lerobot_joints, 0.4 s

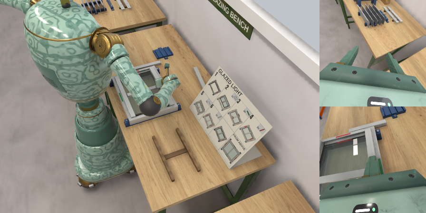R joints -27 60 -2 112 -90 46 -83, 326 -295 932, 39 68 -62, 87 -49 1, 0. L joints 80 107 -118 134 10 -58 -63, 341 506 1045, 74 35 -58, 42 -91 -2, 80. Torso joints 441. Base. Camera -552 -997 2017, 50 41 -76, 63 -78 0
{"right_j1.pos": -26.6, "right_j2.pos": 59.7, "right_j3.pos": -1.7, "right_j4.pos": 112.1, "right_j5.pos": -90.2, "right_j6.pos": 46.0, "right_j7.pos": -83.3, "right_grip.pos": 0, "left_j1.pos": 79.9, "left_j2.pos": 106.7, "left_j3.pos": -117.6, "left_j4.pos": 134.2, "left_j5.pos": 9.8, "left_j6.pos": -57.8, "left_j7.pos": -63.3, "left_grip.pos": 73, "t1.pos": 440.6, "forward.pos": 0.0, "left.pos": 0.0, "turn_left.pos": 0.0}

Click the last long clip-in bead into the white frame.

{"right_j1.pos": -27.7, "right_j2.pos": 60.8, "right_j3.pos": -0.8, "right_j4.pos": 113.3, "right_j5.pos": -90.6, "right_j6.pos": 45.8, "right_j7.pos": -81.6, "right_grip.pos": 0, "left_j1.pos": 79.9, "left_j2.pos": 106.7, "left_j3.pos": -117.6, "left_j4.pos": 134.1, "left_j5.pos": 9.7, "left_j6.pos": -57.7, "left_j7.pos": -63.3, "left_grip.pos": 73, "t1.pos": 440.8, "forward.pos": -0.1, "left.pos": 0.1, "turn_left.pos": 0.0}
